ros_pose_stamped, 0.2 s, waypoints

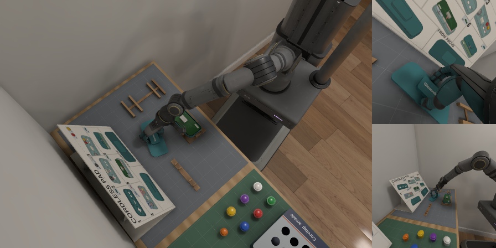R 562 -237 20, 0 0 -100, 87 -49 0, 47, tips 12 9 104, 20 69 105, 5 69 105. Base. Camera 861 117 1275, -31 -21 -93, -61 79 3
pose: {position: {x: 0.5615, y: -0.2366, z: 0.0202}, orientation: {x: 0.863, y: 0.505, z: -0.001, w: 0.000}}
gripper: {position: 0.0472}
thumb: {thumb_x: 0.0124, thumb_y: 0.0095, thumb_z: 0.1041}
index: {index_x: 0.0202, index_y: 0.0691, index_z: 0.1052}
middle: {middle_x: 0.0049, middle_y: 0.0695, middle_z: 0.1052}
base: {forward: 0.0000, left: 0.0000, turn_left: 0.000}

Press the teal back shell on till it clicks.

gripper: {position: 0.0373}
thumb: {thumb_x: 0.0124, thumb_y: 0.0155, thumb_z: 0.1041}
index: {index_x: 0.0202, index_y: 0.0641, index_z: 0.1052}
middle: {middle_x: 0.0049, middle_y: 0.0645, middle_z: 0.1052}
base: {forward: -0.0002, left: 0.0001, turn_left: 0.000}
